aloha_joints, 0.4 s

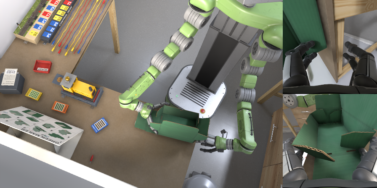R joints 12 33 30 15 122 -139 34, 573 -75 849, -19 94 -28, 98 19 0, 126, tips 19 -91 135, 18 102 129, -18 89 136, -18 -84 140. L joints 24 0 42 61 101 -119 -54, 577 179 839, 34 -80 -50, 4 54 -84, 79, tips 18 47 147, 18 -48 147, -18 -46 146, -18 47 147. Torso joints 616. Base. Camera 1019 27 2281, -33 -19 -92, -55 84 2
[0.418, 0.008, 0.724, 1.060, 1.769, -2.080, -0.938, 0.62, 0.018, 0.047, 0.147, 0.018, -0.048, 0.147, -0.018, -0.046, 0.146, -0.018, 0.047, 0.147, 0.209, 0.581, 0.521, 0.263, 2.121, -2.421, 0.599, 1.00, 0.019, -0.091, 0.135, 0.018, 0.102, 0.129, -0.018, 0.089, 0.136, -0.018, -0.084, 0.140, 0.616, 0.000, 0.000, 0.000]

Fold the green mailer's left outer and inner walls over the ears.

[0.455, -0.043, 0.726, 1.079, 1.768, -2.082, -0.930, 0.62, 0.018, 0.047, 0.147, 0.018, -0.047, 0.146, -0.018, -0.049, 0.147, -0.018, 0.047, 0.147, 0.205, 0.586, 0.518, 0.259, 2.125, -2.428, 0.597, 1.00, 0.019, -0.087, 0.137, 0.018, 0.095, 0.135, -0.018, 0.082, 0.140, -0.018, -0.077, 0.143, 0.616, 0.000, 0.000, 0.000]
